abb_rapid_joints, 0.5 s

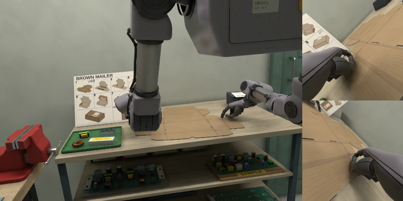R joints 6 2 90 24 -54 -31, 537 -219 846, 16 8 -98, 89 42 18, 0, tips 33 78 95, 26 111 121, 5 40 64, -11 37 59, -27 36 54. L joints 14 6 79 30 -52 -34, 584 252 846, 16 -7 -98, -89 42 -18, 0, tips 33 -78 95, 27 -111 121, 5 -40 64, -11 -37 59, -27 -36 54. Torso joints 556. Base. Camera -489 296 1268, 96 -9 -25, -12 -99 -8
T_ROB_R: MoveAbsJ [6.0,1.5,90.2,24.1,-54.0,-31.3], vmax, fine, tool0;
T_ROB_R: g_MoveTo 0.0;
T_ROB_R: Set_thumb [32.6,78.1,94.7];
T_ROB_R: Set_index [26.5,110.5,121.2];
T_ROB_R: Set_middle [5.0,40.4,63.6];
T_ROB_R: Set_ring [-11.2,37.4,58.7];
T_ROB_R: Set_little [-26.8,35.7,54.0];
T_ROB_L: MoveAbsJ [14.4,5.8,79.2,29.8,-51.9,-34.1], vmax, fine, tool0;
T_ROB_L: g_MoveTo 0.0;
T_ROB_L: Set_thumb [32.7,-78.2,94.7];
T_ROB_L: Set_index [26.5,-111.0,121.0];
T_ROB_L: Set_middle [5.0,-40.1,63.9];
T_ROB_L: Set_ring [-11.2,-37.3,59.0];
T_ROB_L: Set_little [-26.8,-35.7,54.0];
Set_torso [556.4];
Set_base [0.0,0.0,0.0];

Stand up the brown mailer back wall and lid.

T_ROB_R: MoveAbsJ [5.5,1.4,90.9,23.6,-54.4,-31.0], vmax, fine, tool0;
T_ROB_R: Set_thumb [32.5,78.0,94.7];
T_ROB_R: Set_index [26.9,110.5,121.3];
T_ROB_R: Set_ring [-11.0,37.0,59.3];
T_ROB_R: Set_little [-26.5,35.9,54.5];
T_ROB_L: MoveAbsJ [13.8,5.7,80.1,29.3,-52.5,-33.7], vmax, fine, tool0;
T_ROB_L: Set_thumb [32.7,-78.2,94.8];
T_ROB_L: Set_index [26.5,-109.6,121.2];
T_ROB_L: Set_middle [5.0,-40.1,64.2];
T_ROB_L: Set_ring [-11.0,-36.6,59.6];
T_ROB_L: Set_little [-26.5,-35.9,54.5];
Set_base [0.1,-0.1,0.0];
